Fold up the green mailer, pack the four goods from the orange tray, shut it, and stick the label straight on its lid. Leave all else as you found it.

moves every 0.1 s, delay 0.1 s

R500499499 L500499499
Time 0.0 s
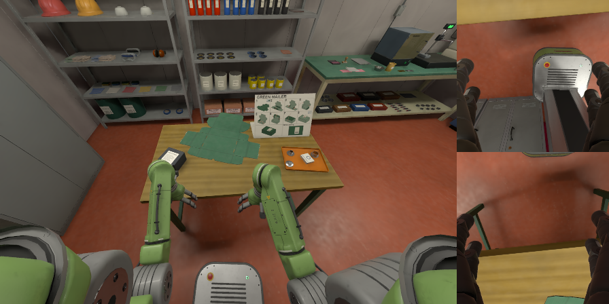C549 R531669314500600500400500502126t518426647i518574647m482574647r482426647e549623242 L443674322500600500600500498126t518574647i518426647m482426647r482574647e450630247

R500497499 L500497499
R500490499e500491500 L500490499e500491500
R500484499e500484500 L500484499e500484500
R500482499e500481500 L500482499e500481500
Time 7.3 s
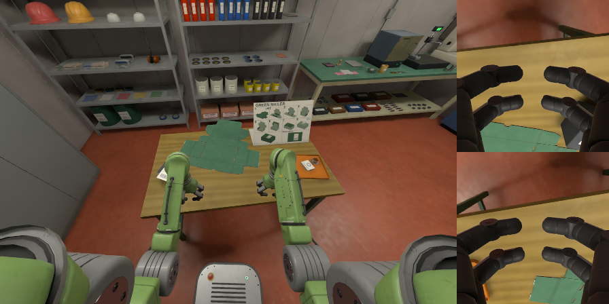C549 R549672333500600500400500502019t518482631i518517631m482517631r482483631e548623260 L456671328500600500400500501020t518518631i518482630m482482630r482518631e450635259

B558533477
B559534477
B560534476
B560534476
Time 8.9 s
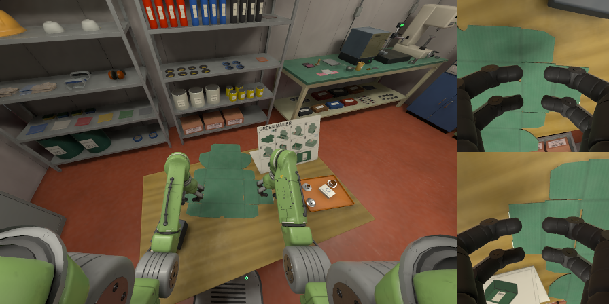C549 R549672332500600500400500502019t518482631i518517631m482517631r482483631e550623256 L456671327500600499400500501020t518518631i518482630m482482630r482518631e452634254

hold
hold
hold
hold
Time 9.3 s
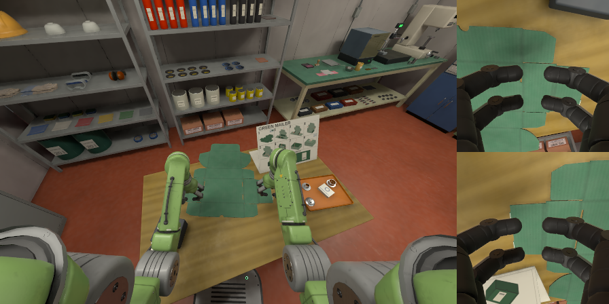C549 R549672333500600500400500502019t518482631i518517631m482517631r482483631e549623257 L456671327500600499400500501020t518518631i518482630m482482630r482518631e452634255

hold
R498507495500500502500 L496507498500500498500
R494517492500500504500 L490517498500500496500e497505495
R490529488500500507500e500506495 L482528499500500494500e496508493
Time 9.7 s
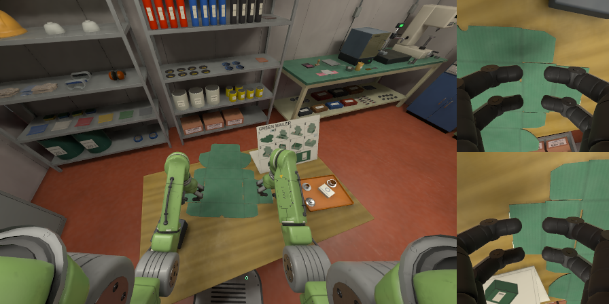C549 R548674332498600500400498502019t518482631i518517631m482517631r482483631e549625256 L455674327502600499400502501020t518518631i518482630m482482630r482518631e451636255

R488535485501500508500e501501492 L477535499501501492500e495512493
R487537484502500509500 L477537498501501491500
R488536485502501508500 L481535498501500493500
R491533488501501506500 L487533498501500495500
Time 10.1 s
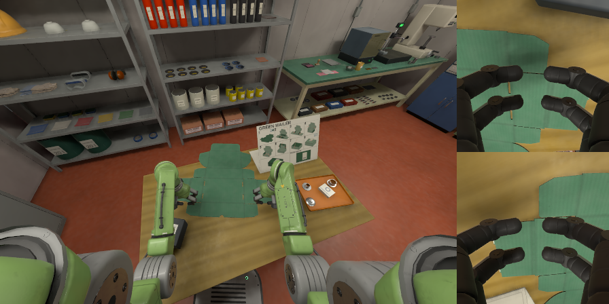C549 R543687327487599500401487502020t518482631i518517631m482517631r482483631e550627248 L447687327514599499401514502020t518518631i518482630m482482630r482518631e449640252

R493528493 L493530499501500497500
R495522497 L498523499
R497515499500500501500 L502515499
R499507499 L502507499
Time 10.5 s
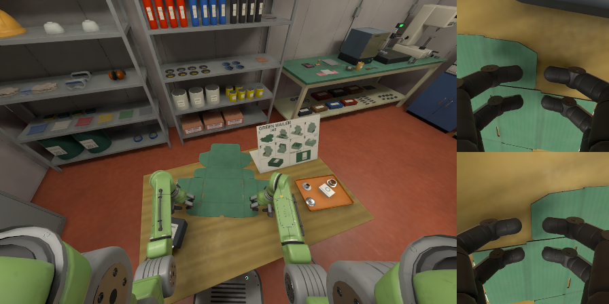C549 R540699324483599500401483503020t518482631i518517631m482517631r482483631e550631247 L444699327518598499402518502020t518518631i518482630m482482630r482518631e449643252

hold
Re499513497
hold
hold
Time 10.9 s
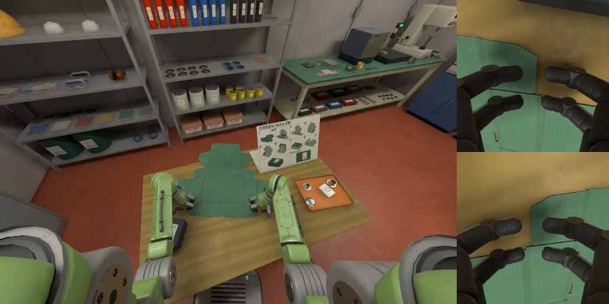C549 R540700324483598500402483503020t518482631i518517631m482517631r482483631e550633247 L444700327517599500402517502020t518518631i518482630m482482630r482518631e449643252

hold
R499503500 L501503500
R497507500501499500500 L502507500
R496511501 L503511500
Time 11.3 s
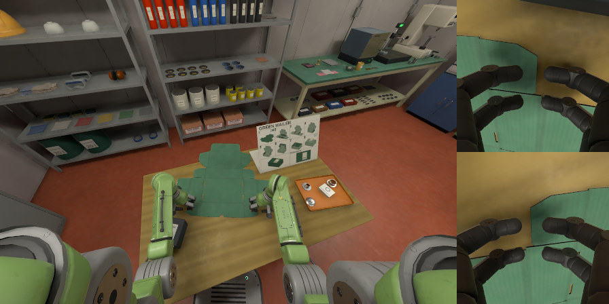C549 R539701325482598501402482502020t518482631i518517631m482517631r482483631e550633247 L445701327517599500402517502020t518518631i518482630m482482630r482518631e449643252

R497512501e500509502 L503512499e500500500
R498510500 L502509500
R499507499 L501507499
R499504499 L501505499
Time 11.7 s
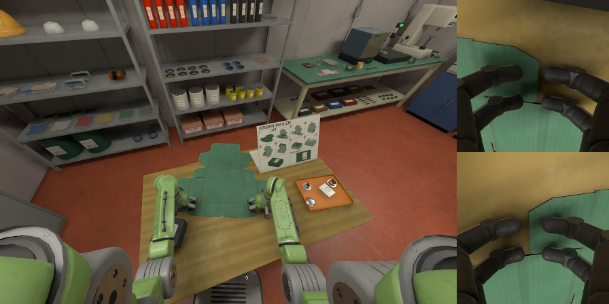C549 R538705325483598501402483502019t518482631i518517631m482517631r482483631e550635248 L446705327517599500402517502020t518518631i518482630m482482630r482518631e449643252

R499503499
R499503499r500499500 L501503499
hold
Lr500501501
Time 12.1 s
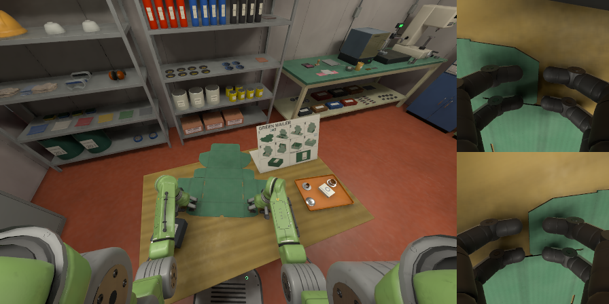C549 R538706326483599501401483502019t518483630i518517631m482517631r482483630e549636249 L446706328517599500401517502019t518517629i518482630m482482630r482517630e449643252

hold
Rt500499502 L501502499t500501502r500502501
R498502499r500498501 L503501499
R495501499 L505500499r500502502
R493501499 L507500499t500501502
R493501499t500499502r500499501 L507501498
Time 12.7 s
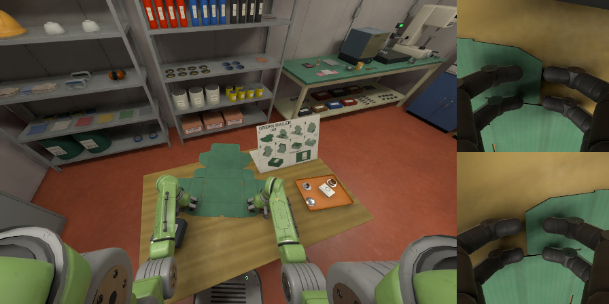C549 R537706326483599501401483502019t518482630i518517631m482517631r482481630e549636248 L447705328517599500401517502020t518518631i518482630m482482630r482519631e449643252

R494501498 L507501498
R494501498r500500501 L506501498
R495501496 L505501495
R496501493r500502500 L503501492r500498499
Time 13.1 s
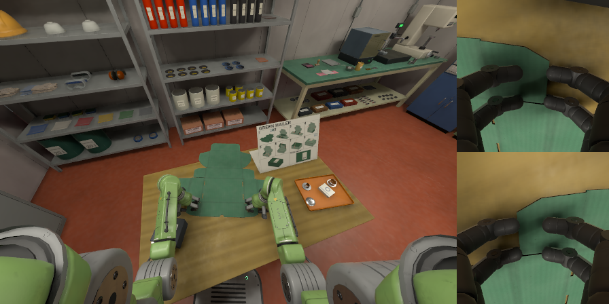C549 R535705326483599501401483502022t518479632i518517631m482517631r482479632e549636248 L449705327516599500401516502023t518521632i518482630m482482630r482521632e450643251

R497502488t500503500r500504499 L503502489t500496499r500496499
R497502486t500504500 L503502487r500496498
R497502485t500505499r500505499 L503502486t500496498i500501500m500501500
R497502486t500506499r500506498 L502502487t500495497i500504498m500504498r500493496
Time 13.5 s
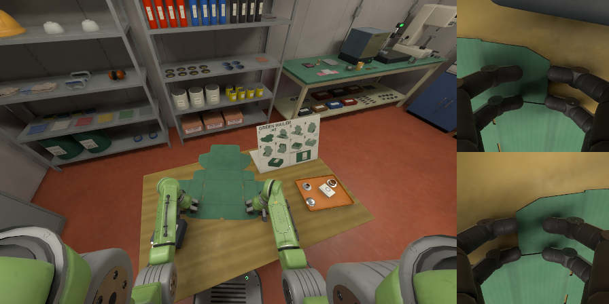C549 R535705322483599501401483501023t518479632i518517631m482517631r482479632e549635244 L449705323516599500401516502023t518522632i518482630m482482630r482522632e450643247

R497502488 L502501490t500494497i500505498m500505498r500492496
R497502492t500507498r500507497 L503501493
R497501494 L504499496
R497499496t500507497r500507497 L504498498500500499500
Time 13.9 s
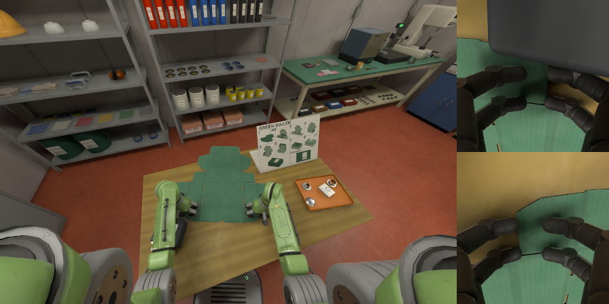C549 R535705319483599501401483501022t518480632i518517631m482517631r482480632e550635241 L448705320517599500401517502018t518521631i518487629m482487629r482521631e451643245

R496496498t500508497r500508497 L504495499
R495492499r500508496 L505492499t500494497i500502499m500502499r500492497
R494488499t500508496 L506488499
R493485498t500509496r500509496 L508486499i500501500m500501500
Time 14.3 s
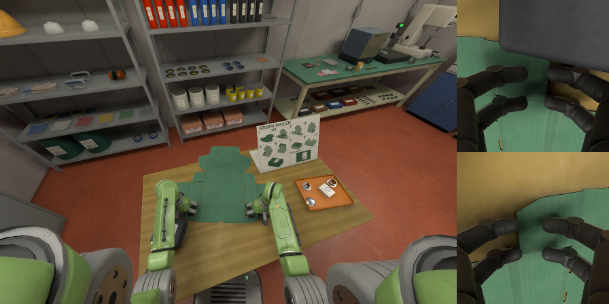C549 R535702319483599501401483502022t518480632i518517631m482517631r482480632e549635241 L448702320517599500401517502017t518521631i518488628m482488628r482521631e451642245

R490483498r500509496 L510483499t500495498i500499501m500499501r500493498
R486481499t500509496r500509496 L514482498i500497501m500497501r500494498
R481480499t500509496r500509496 L519481498t500496499i500497501m500497501r500496499
R475481499 L525482498t500497499i500497501m500497501
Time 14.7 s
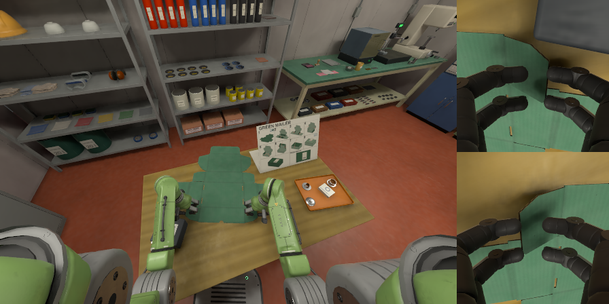C549 R531694319483599502401483502017t518484628i518517631m482517631r482485628e549633242 L452694321516599500401516502018t518520630i518486629m482486629r482520630e450640245

R470486499 L530486498t500498500
R467491499t500502501r500501501 L534491498t500497500r500496500
R466499499t500499503r500498502 L536500498i500501500m500501500
R466506499t500496504r500496503 L536508498r500498501
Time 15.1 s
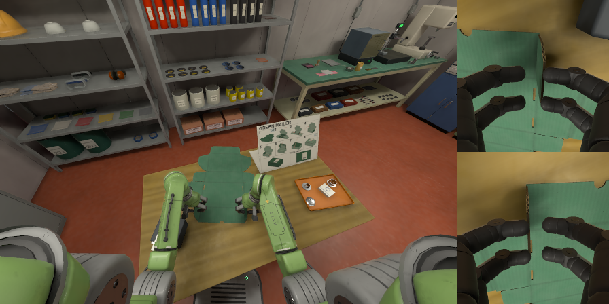C549 R518689319483599501401483502011t518490626i518517631m482517631r482490627e549633244 L465688320517599500401517502014t518515627i518485630m482485630r482515627e451639245

R471514499t500494505r500495504 L531516498
R477520500t500493505r500494504 L524521499t500502503i500499500m500499500r500502503
R483521500t500495503r500496502 L516521500t500502502i500496501m500496501r500505503
R488520499t500496502r500497501 L511520499r500505503
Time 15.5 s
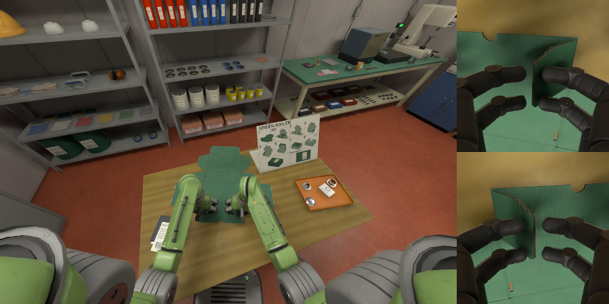C549 R508696319483599501401483502018t518484631i518517631m482517631r482484631e547635247 L475696320517599499401517502016t518517630i518485630m482485630r482515629e451640244

R493519498t500497501r500498500 L507519498r500505502
R497516499 L504516498
R500510499t500498500 L501510499
Rt500499500 L500503499r500502501
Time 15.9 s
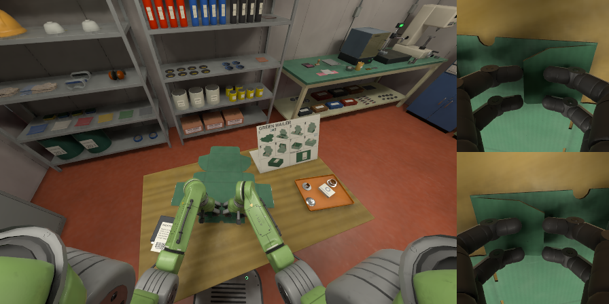C549 R506702319483598501402483502020t518481632i518517631m482517631r482482631e547637248 L477702320517598500402517502020t518518631i518482630m482482630r482519631e451642245

R501490499500500500500 L499490499
R503478500t500500499 L497478500r500501501
R510464504 L491465505
R517458510t500501499 L484458511r500499500
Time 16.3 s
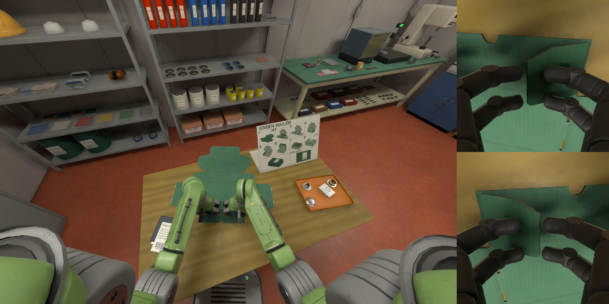C549 R508695320483598501402483502021t518481631i518517631m482517631r482482631e547635247 L476694320517598500402517502020t518518631i518482630m482482630r482520632e451640245

R525463520 L476463521r500498499
R531474529t500501500e498486523 L471474531r500498499
R533487537e499487530 L468487539
R533495542 L468496543
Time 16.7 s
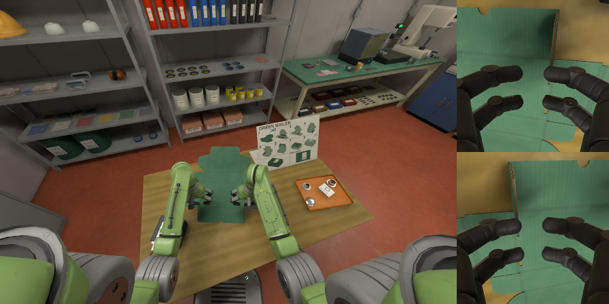C549 R520684331482598501402482502020t518482630i518517631m482517631r482482631e546631256 L464684333518598500402518502020t518518631i518482630m482482630r482519631e451636257

R533502542 L468502543
R533503543 L470503544
R529508543 L474507544
R524512544 L478512545
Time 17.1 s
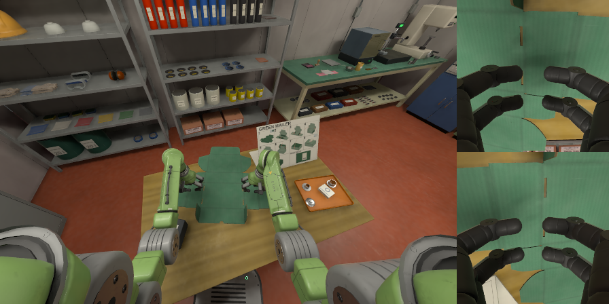C549 R533686349482598500402482502019t518482631i518517631m482517631r482482631e548628272 L452686350518598499402518502020t518518631i518482630m482482630r482519631e448633275

R519517544 L483518546
R514522543 L488522544
R510525537 L492525538
R506525528 L496526528
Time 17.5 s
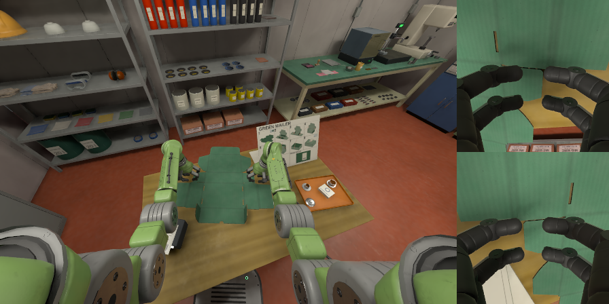C549 R540695366482598499402482502019t518482631i518517631m482517631r482482631e550624289 L446695368518598498402518502020t518518631i518482630m482482630r482519631e444628292

R502522514 L499523515
R499517503e500499507 L501517504e500506507
R498509498e499501503 L502509498e501508501
Re499500502 Le501505500
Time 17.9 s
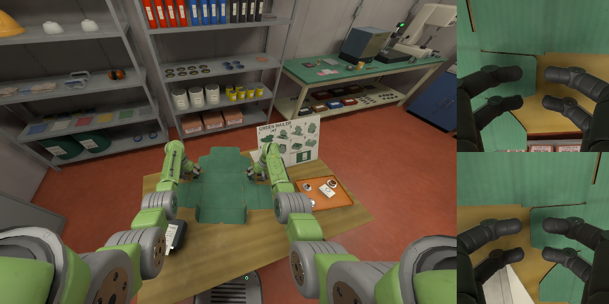C550 R540701370483598500402483502019t518482631i518517631m482517631r482482631e550622294 L446701372518598499402518502020t518518631i518482630m482482630r482519631e444627296

hold
hold
hold
R500500499
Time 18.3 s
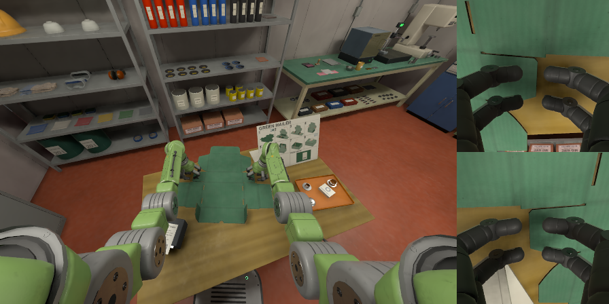C549 R540701371483598501402483502019t518482631i518517631m482517631r482482631e550622294 L446701373517598500402517502020t518518631i518482630m482482630r482519631e444627297

R498503498 L502502498
R494507498 L506507498
R493510499 L507511498
R496510500 L504510499
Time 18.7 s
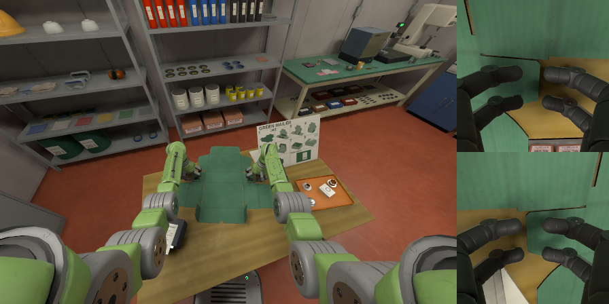C549 R538704371483599501402483502019t518482631i518517631m482517631r482482631e549622295 L448704373517598500402517502020t518518631i518482630m482482630r482519631e445627297

R497508499 L503508499
R496503499 L505503500
R494501498 L506501498
R494501498 L506501498
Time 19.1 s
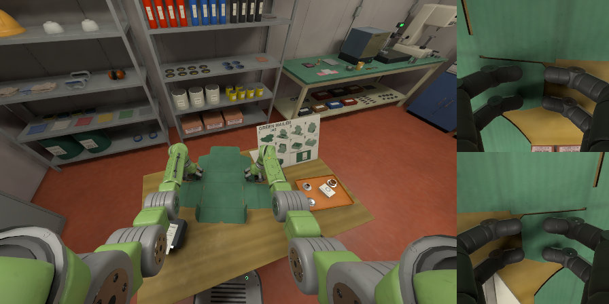C549 R537705371483599501401483502020t518481630i518517631m482517631r482481630e549622296 L449705373517599500401517502021t518519631i518482630m482482630r482519631e445627298

R495501498 L506501498r500499500
R496499498 L505499498
R496497498t500503500r500503500 L504497498t500497499
R496494498t500504499r500504499 L504494498t500495499r500495499
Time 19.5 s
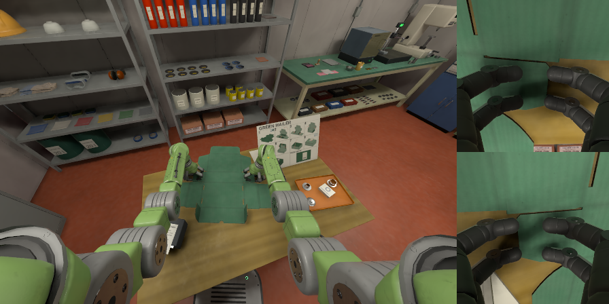C549 R536705371483599501401483502023t518479632i518517631m482517631r482479632e548622296 L450705373517599500401517502024t518521632i518482630m482482630r482521632e446627297

R496490498t500505499r500505499 L505489498
R495485498t500507498r500506498 L506486498t500494498r500494498
R492483497r500507497 L508483498t500493497r500493497
R489481498t500508497r500508497 L511481498t500492496r500492496
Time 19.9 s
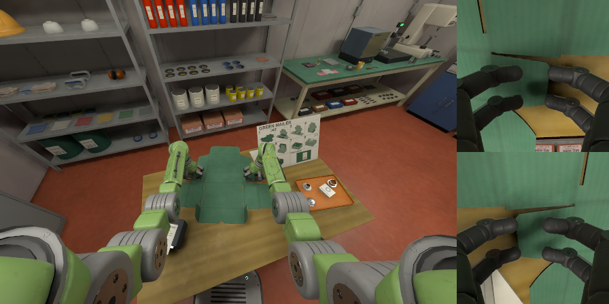C549 R535700371483599501401483502023t518478633i518517631m482517631r482478633e548622294 L450700373517599500401517502024t518522632i518482630m482482630r482521632e446627296

R484480499t500509496r500508496 L516480498t500491496r500492496
R478480499499500501500t500509496r500509496 L522481499499500499500r500492497
R472482499t500508497 L528484498t500493498
R468488499t500506499 L532489498
